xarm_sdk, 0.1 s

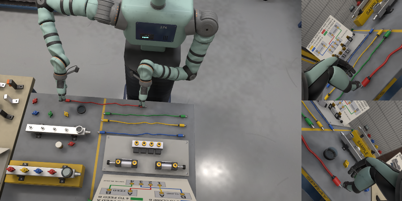R 315 -461 915, 4 -11 -99, 100 3 4, 22, tips 12 23 104, 18 57 105, 4 57 105. L 317 -40 916, 4 5 -100, -100 3 -3, 22, tips 12 -23 104, 18 -57 105, 3 -57 105. Base. Camera 859 -43 2120, -42 4 -91, -5 100 6
right.set_servo_cartesian([315.0, -461.4, 914.8, 177.8, 6.1, 91.3])
right.set_gripper_position(229)
right.move_thumb(12.4, 22.6, 104.4)
right.move_index(17.7, 57.0, 104.8)
right.move_middle(3.5, 56.9, 104.9)
left.set_servo_cartesian([316.5, -40.0, 916.0, -178.0, 3.0, -91.4])
left.set_gripper_position(228)
left.move_thumb(12.4, -22.7, 104.4)
left.move_index(17.8, -57.0, 104.8)
left.move_middle(3.4, -56.8, 104.9)
base.move(0.0, 0.0, 0.0)

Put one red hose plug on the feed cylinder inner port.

right.set_servo_cartesian([315.0, -462.7, 902.0, 178.1, 6.8, 91.2])
right.set_gripper_position(239)
right.move_thumb(12.5, 21.8, 104.5)
right.move_index(17.7, 57.4, 104.9)
right.move_middle(3.6, 56.9, 104.5)
left.set_servo_cartesian([316.6, -40.8, 902.6, -178.3, 3.2, -91.3])
left.set_gripper_position(238)
left.move_thumb(12.5, -21.9, 104.5)
left.move_index(17.8, -57.4, 104.9)
left.move_middle(3.5, -56.8, 104.5)
base.move(-0.1, -0.1, 0.0)
